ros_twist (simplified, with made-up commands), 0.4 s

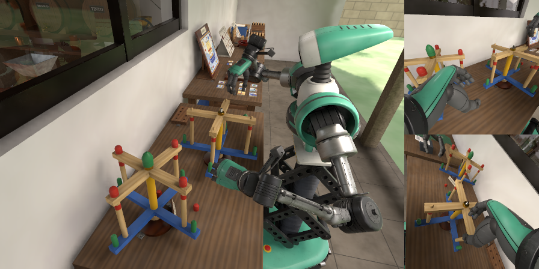R 363 -34 347, -3 3 -100, 67 74 1, 48, tips 15 16 124, 24 78 125, 6 79 125, -10 41 65, -21 39 58. L 332 408 251, -1 -65 -76, -93 28 -22, 46, tips 15 -16 124, 21 -78 125, 4 -77 125, -13 -78 121, -28 -80 109. Base. Camera 317 978 774, 17 -81 -56, -98 -22 2

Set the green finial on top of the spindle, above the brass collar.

right_twist: {linear: {x: -0.121, y: -0.205, z: 0.037}, angular: {x: 0.04, y: 0.04, z: 0.57}}
right_gripper: {position: 0.051}
right_thumb: {thumb_x: 0.000, thumb_y: -0.004, thumb_z: 0.000}
right_index: {index_x: 0.000, index_y: 0.005, index_z: 0.000}
right_middle: {middle_x: 0.000, middle_y: 0.002, middle_z: 0.000}
right_ring: {ring_x: 0.000, ring_y: 0.000, ring_z: 0.000}
right_little: {little_x: 0.000, little_y: 0.000, little_z: 0.000}
left_twist: {linear: {x: 0.000, y: 0.000, z: 0.000}, angular: {x: 0.00, y: 0.00, z: 0.00}}
left_gripper: {position: 0.046}
left_thumb: {thumb_x: 0.000, thumb_y: 0.000, thumb_z: 0.000}
left_index: {index_x: 0.000, index_y: 0.000, index_z: 0.000}
left_middle: {middle_x: 0.000, middle_y: 0.000, middle_z: 0.000}
left_ring: {ring_x: 0.000, ring_y: 0.000, ring_z: 0.000}
left_little: {little_x: 0.000, little_y: 0.000, little_z: 0.000}
cmd_vel: {linear: {x: 0.000, y: 0.000}, angular: {z: 0.000}}
